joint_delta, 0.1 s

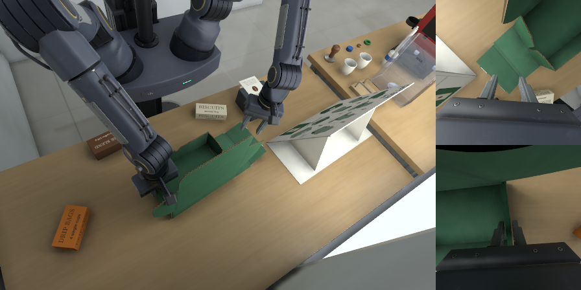R joints 3 46 3 97 -35 42 21, 492 -199 61, 0 0 -100, 9 -100 0, 16. L joints 3 37 9 104 -23 43 -16, 458 147 116, 0 -17 -98, -62 -77 14, 43. Torso joints 508. Base. Camera 766 -285 817, -37 37 -85, 51 85 15

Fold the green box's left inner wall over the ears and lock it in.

R501501500500500499500497 L516497477507521482546470 B500500500
